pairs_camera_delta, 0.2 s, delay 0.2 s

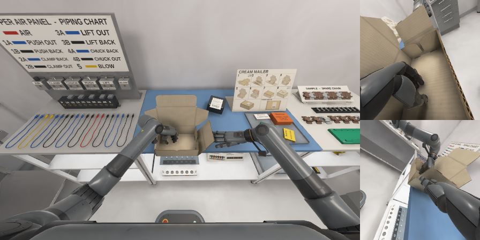R 247 150 671, -17 61 77, -94 -33 6, 29, tips 59 103 74, 33 144 95, 6 153 101, -22 144 97. L -59 130 735, -2 70 71, -91 29 -30, 26, tips 17 -25 124, 25 -67 125, 6 -68 124, -15 -69 121. Base. Head 0 49. Camera 1516, 0 -66 -75

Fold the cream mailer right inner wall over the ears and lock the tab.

R: position x=+25 y=-24 z=+2 rotation rx=-0.1 ry=-6.6 rz=-7.3 grip=-1 thumb thumb_x=+0 thumb_y=-1 thumb_z=+0 index index_x=+0 index_y=-1 index_z=+2 middle middle_x=+0 middle_y=+0 middle_z=+0 ring ring_x=+0 ring_y=+0 ring_z=+0 | L: position x=-2 y=+10 z=+10 rotation rx=-1.4 ry=-0.7 rz=+0.7 grip=+9 index index_x=+1 index_y=-10 index_z=+2 middle middle_x=+0 middle_y=-9 middle_z=+4 ring ring_x=+0 ring_y=+0 ring_z=+0 | head pan=-0.1 tilt=+0.0
